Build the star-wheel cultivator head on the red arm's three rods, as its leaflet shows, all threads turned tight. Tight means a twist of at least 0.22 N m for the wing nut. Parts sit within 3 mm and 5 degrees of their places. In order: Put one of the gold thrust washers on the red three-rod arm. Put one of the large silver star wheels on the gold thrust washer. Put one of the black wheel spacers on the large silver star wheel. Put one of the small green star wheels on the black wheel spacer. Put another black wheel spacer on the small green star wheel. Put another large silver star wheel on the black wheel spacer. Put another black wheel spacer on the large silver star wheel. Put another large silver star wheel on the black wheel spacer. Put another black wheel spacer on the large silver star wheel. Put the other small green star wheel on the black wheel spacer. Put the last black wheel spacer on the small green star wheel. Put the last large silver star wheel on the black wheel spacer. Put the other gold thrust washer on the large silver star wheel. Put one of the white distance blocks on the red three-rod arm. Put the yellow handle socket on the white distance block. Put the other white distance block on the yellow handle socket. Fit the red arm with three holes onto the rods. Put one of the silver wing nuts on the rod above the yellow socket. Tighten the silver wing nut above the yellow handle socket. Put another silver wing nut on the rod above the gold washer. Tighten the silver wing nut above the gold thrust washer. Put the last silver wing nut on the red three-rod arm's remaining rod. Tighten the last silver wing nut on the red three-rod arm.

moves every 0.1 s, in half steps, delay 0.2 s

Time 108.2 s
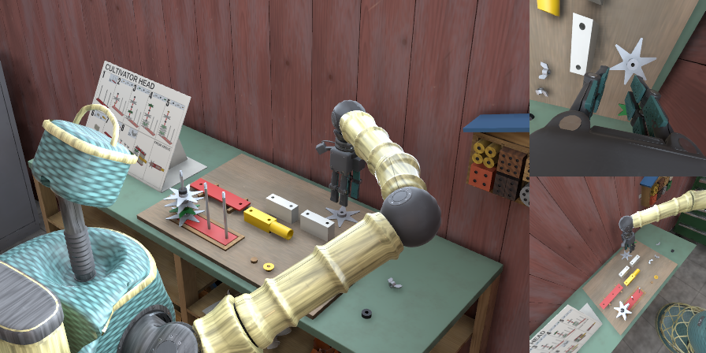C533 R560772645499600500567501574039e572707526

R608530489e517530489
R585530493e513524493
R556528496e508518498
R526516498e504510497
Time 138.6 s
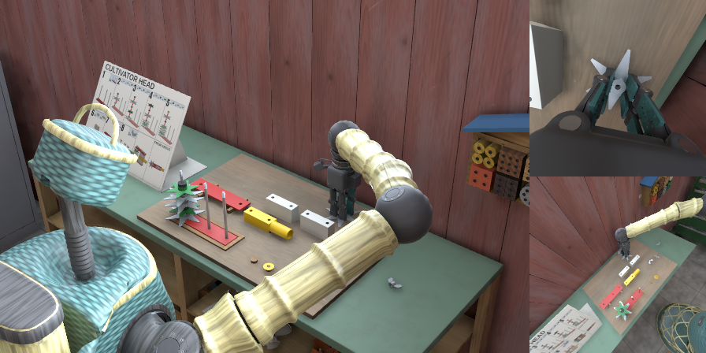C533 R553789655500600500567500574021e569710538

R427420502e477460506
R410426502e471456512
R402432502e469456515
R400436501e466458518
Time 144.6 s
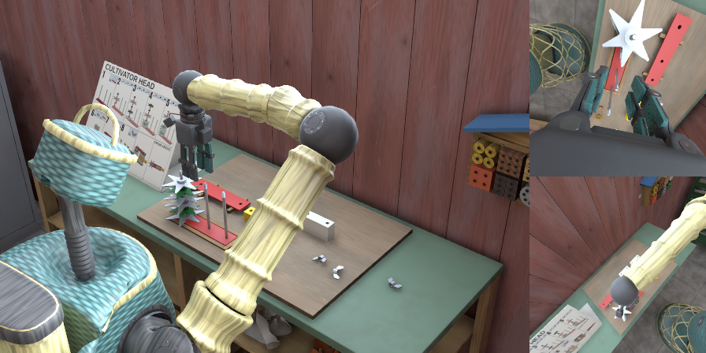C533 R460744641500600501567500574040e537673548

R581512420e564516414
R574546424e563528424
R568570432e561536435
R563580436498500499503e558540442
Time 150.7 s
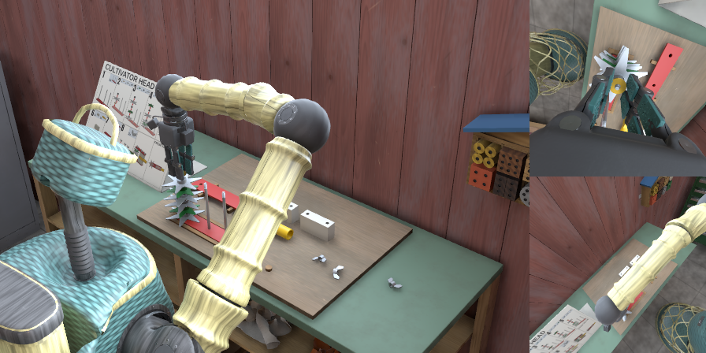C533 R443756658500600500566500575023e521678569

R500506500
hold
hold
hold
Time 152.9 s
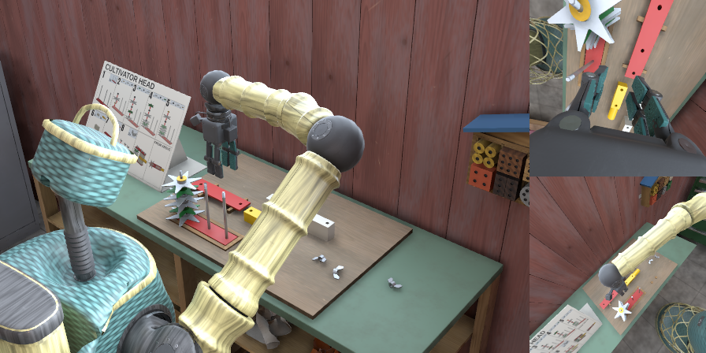C533 R477756658500600500567500574043e540684557

R603544502e548534473
R599544500500500500503e545534474
R592544501e540534476
R574542501e532528483
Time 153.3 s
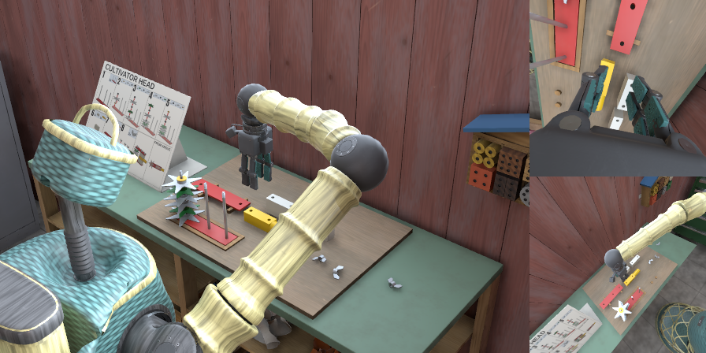C533 R500766659500600500567500574043e551692551

R549534501e521520491
R522518501
hold
R500500500
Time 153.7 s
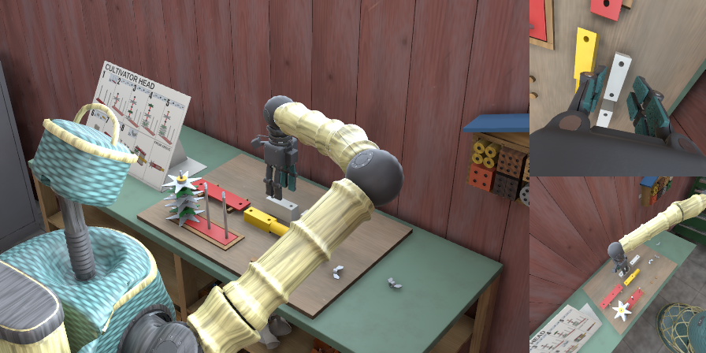C533 R511773659500600500567501574046e556696549

hold
hold
hold
R497518496
R497538494
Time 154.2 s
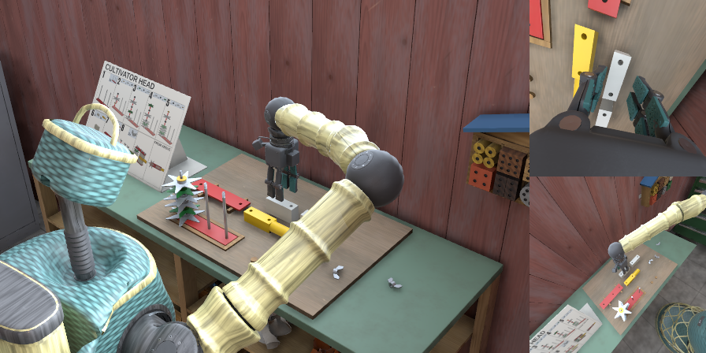C533 R512773659500600500567500574046e556696549

R498542495
R499534497e508516502
R499518497e506514501
R500506500
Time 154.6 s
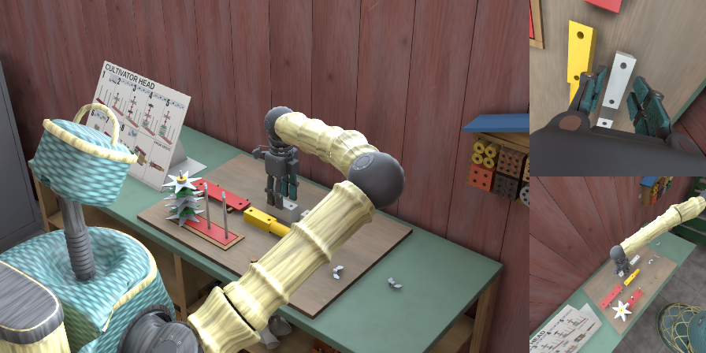C533 R511781658500600500567500574046e557699550

hold
R497500501500500500473
hold
R500500500
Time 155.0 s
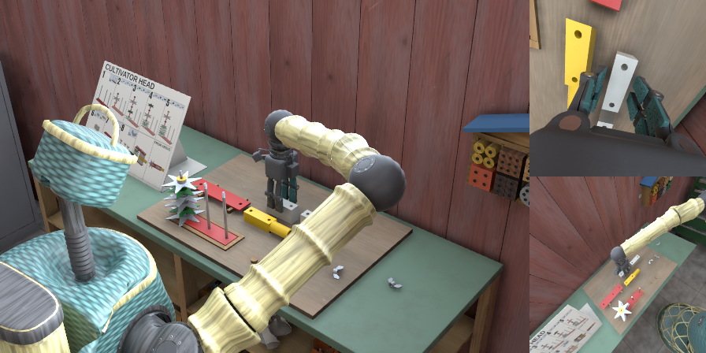C533 R511782658500600500567500574040e558700550

hold
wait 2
R495474497
R486448493
R465424484e485462485
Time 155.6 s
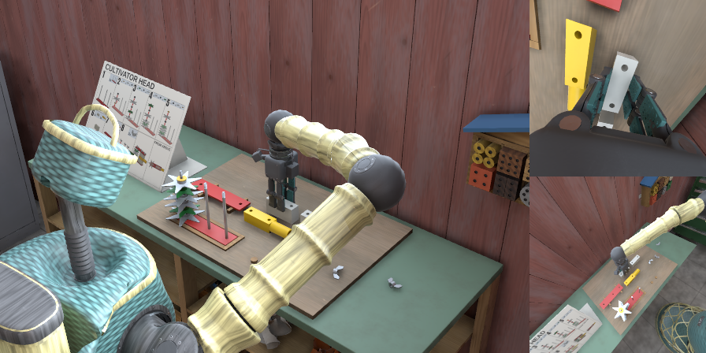C533 R511782658500600500567500574029e557699549

R447412476e482458483
R438408472e477452483
R435412468e474452484
R433412469e472452485
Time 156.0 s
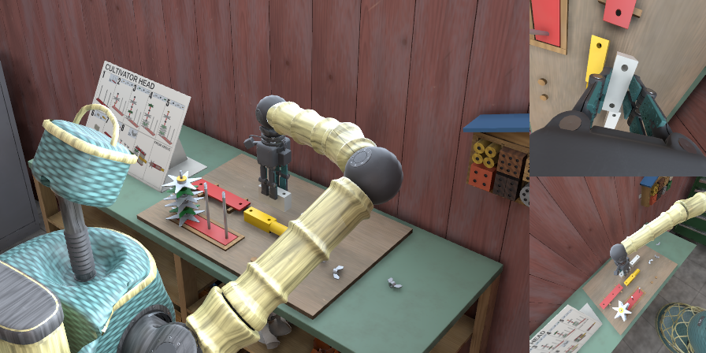C533 R503765654500600500567500574029e553689546

R431414468e469454486
R427418466e468456488
R421426465e467458489
R416452462e467462494
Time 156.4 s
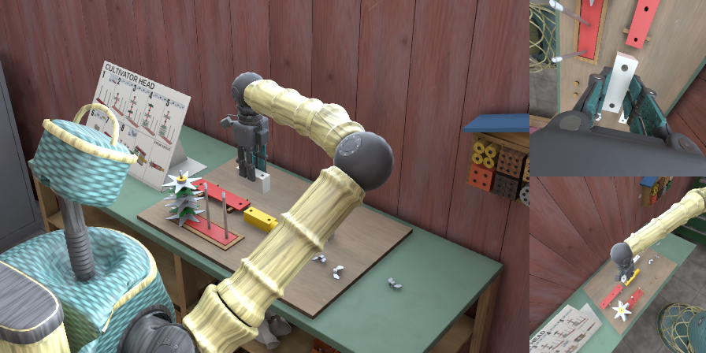C533 R488746647500600500567500574029e547679542

R413482459e470470500
R433512469
R458526480
R482522491498500504500
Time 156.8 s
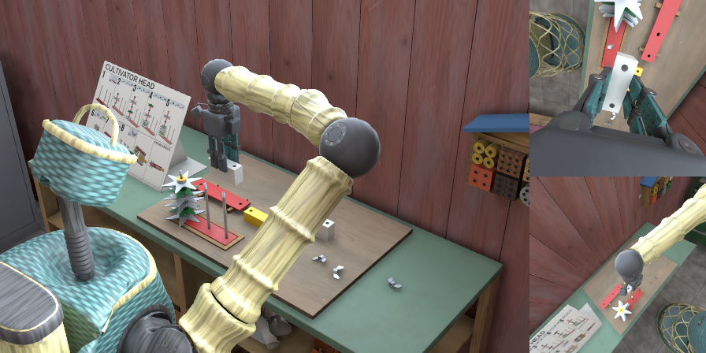C533 R470738638500600500567500574029e540672541

hold
hold
R499498502
hold
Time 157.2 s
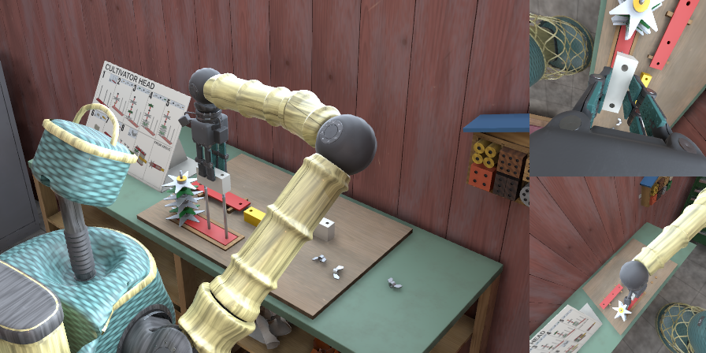C533 R467742636499600499567501574029e541673542

hold
R500502500
R500506500
R499508502
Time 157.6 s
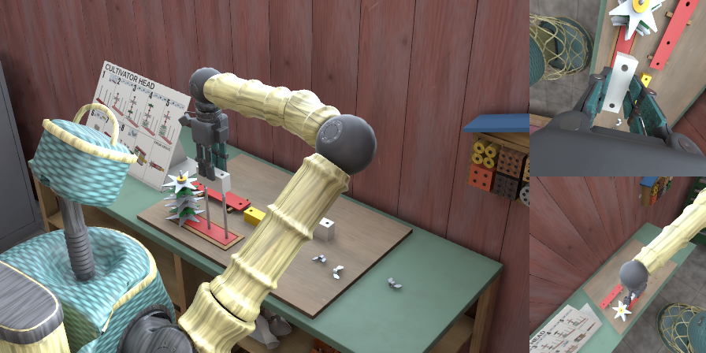C533 R467742637499600499567501574029e540673542

R499510502
R500510500
R498510499
R498510499
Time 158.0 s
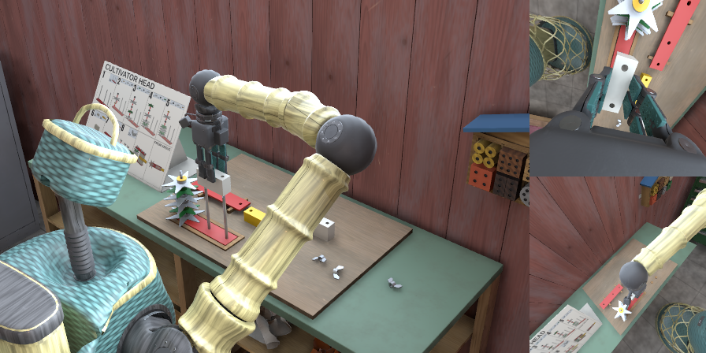C533 R467744637499600499567501574029e541673543

R498510499498500499500
R500510500
R500510500
R501508498
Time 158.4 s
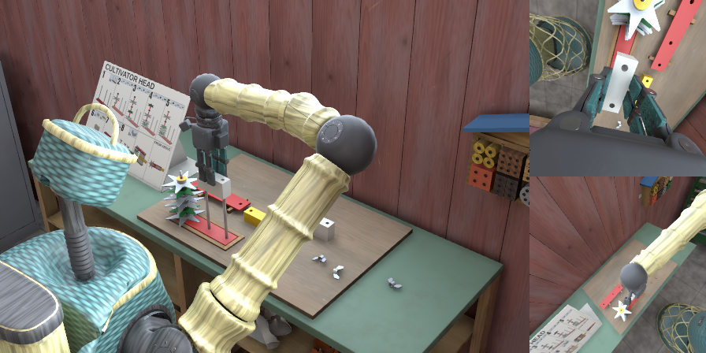C533 R467746637499600499567501574029e541674544

hold
hold
hold
R498520499e505512507
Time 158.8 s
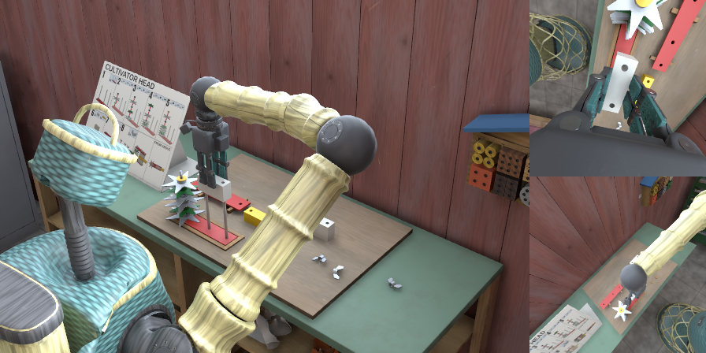C533 R467748637499600499567501574029e541674544

R498544499e509518514
R499558502e509520516
R499560502e508518515
R498560499e508518515
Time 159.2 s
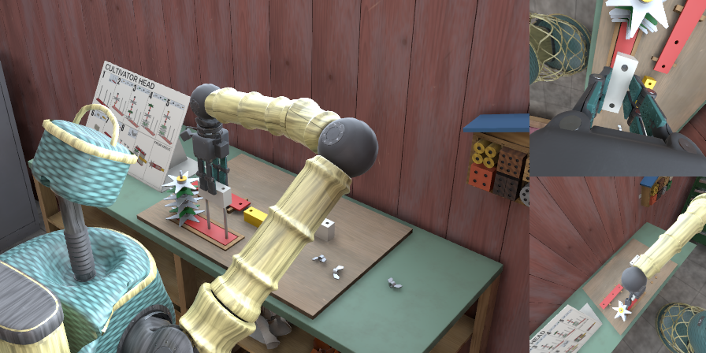C533 R467756637499600499567501574030e542677546

R498560499e507520517
R498560499e507520517
R500556500
R500542500
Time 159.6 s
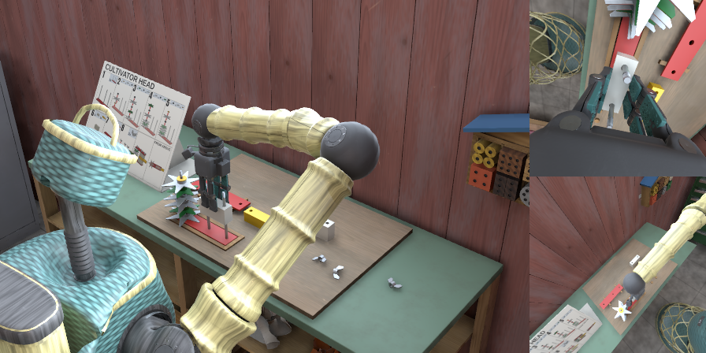C533 R467769637499600499567501574029e543681550

R498528499500500500512
R498512499
R500504500
hold
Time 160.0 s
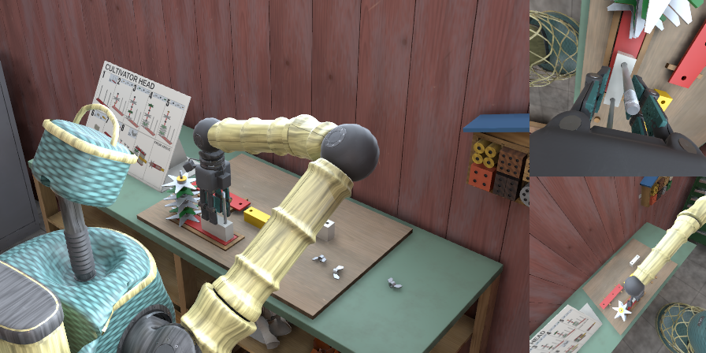C533 R466776637499600499567501574042e544683552

hold
hold
R500472500
R500444500e500486482
R498416499e498478474
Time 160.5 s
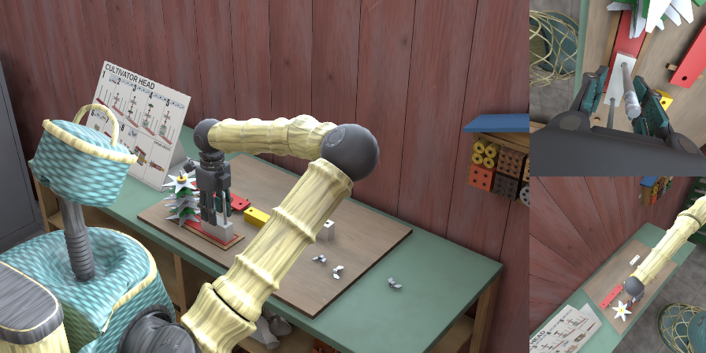C533 R467774637499600499567501574042e543682551

R502400501e493470471
R511392506500500500500e492470468
R524404510500500500503e497478471
R557450521e515502481
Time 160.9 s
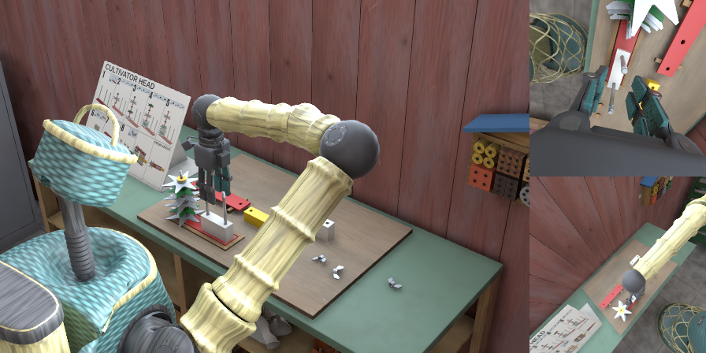C533 R468754637499600499567501574042e542677545

R587500532500500500504e531524489
R599538539e539538496
R590550534501500498500e536540501
R570564526e531538505
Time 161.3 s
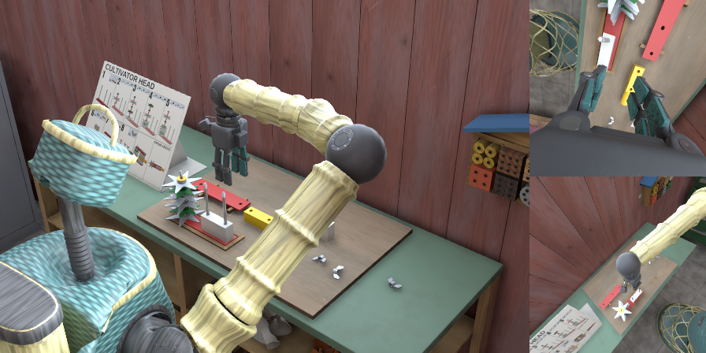C533 R484750643499600499567501574047e548680542

R549576519e525536509
R528584510e519534510
R510580503e514530512
R500570500e511524513
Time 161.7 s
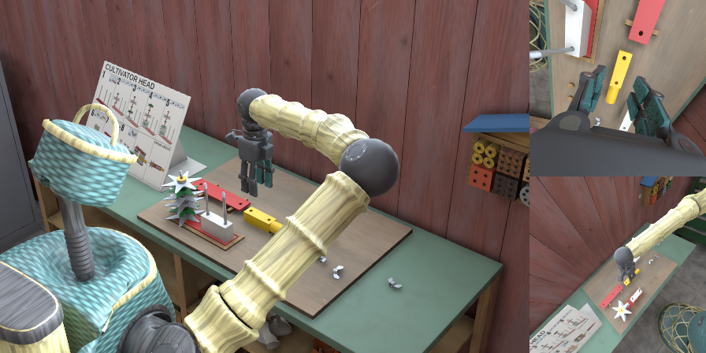C533 R496766648499600499567501574047e553689544

R498558499e510520512
R500534500
hold
R498500499
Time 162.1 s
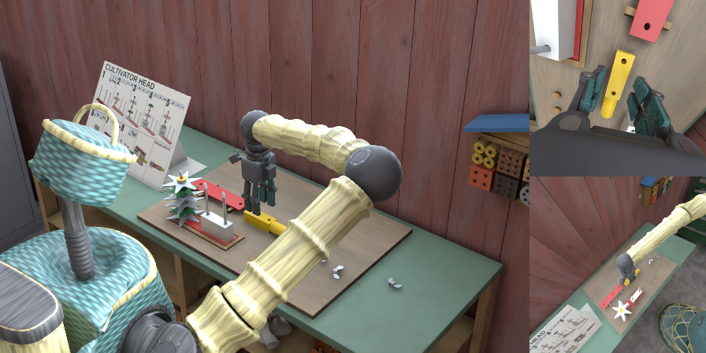C533 R496778648500600499567501574047e555693547

hold
R500500500
hold
hold
hold
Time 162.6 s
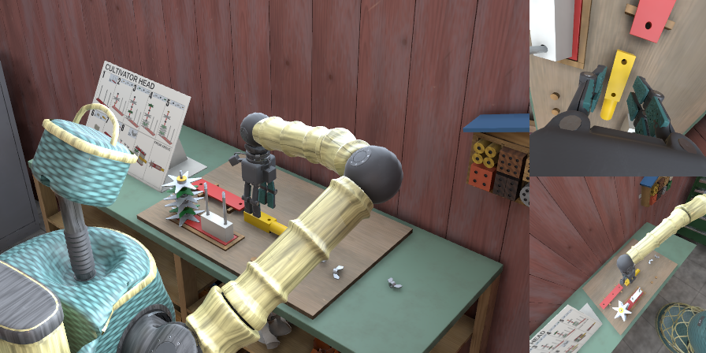C533 R496778648500600500567500574047e555693547

R499520502
R496538503
R496542503
R499534502e505516507
R500518500
